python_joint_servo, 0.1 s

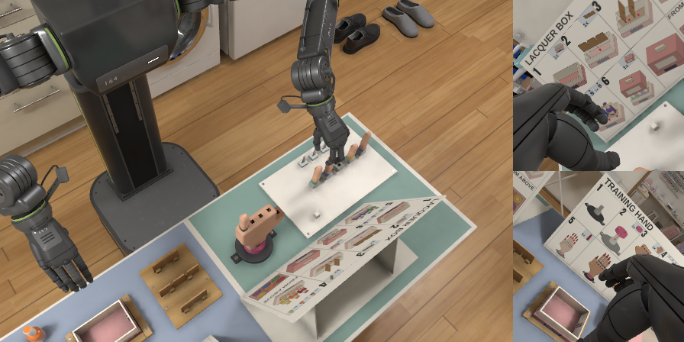R joints 127 81 -117 121 -105 67 -137, 480 -339 1045, 0 0 -100, 100 0 0, 81, tips 13 -10 103, 18 89 104, 3 90 105, -11 90 102, -24 88 86. L joints 113 55 -117 107 68 -57 60, 568 236 996, 0 1 -100, -100 2 0, 32, tips 12 -17 105, 20 -62 105, 5 -62 106, -8 -34 55, -18 -33 50. Torso joints 700. Base. Camera 921 -295 1880, -39 36 -85, 62 78 4
right.servo_j([2.212, 1.419, -2.046, 2.106, -1.831, 1.162, -2.400])
right.gripper.move(0.081)
right.move_thumb(0.013, -0.010, 0.103)
right.move_index(0.018, 0.089, 0.104)
right.move_middle(0.003, 0.090, 0.105)
right.move_ring(-0.011, 0.090, 0.102)
right.move_little(-0.024, 0.088, 0.086)
left.servo_j([1.970, 0.954, -2.037, 1.876, 1.183, -0.998, 1.049])
left.gripper.move(0.032)
left.move_thumb(0.012, -0.017, 0.105)
left.move_index(0.020, -0.062, 0.105)
left.move_middle(0.005, -0.062, 0.106)
left.move_ring(-0.008, -0.034, 0.055)
left.move_little(-0.018, -0.033, 0.050)
torso.move(0.700)
base.move(0.000, 0.000, 0.000)

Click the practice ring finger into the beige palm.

right.servo_j([2.211, 1.418, -2.046, 2.106, -1.832, 1.163, -2.399])
left.servo_j([1.974, 1.101, -2.073, 1.850, 1.204, -0.933, 0.885])
left.move_little(-0.018, -0.033, 0.049)
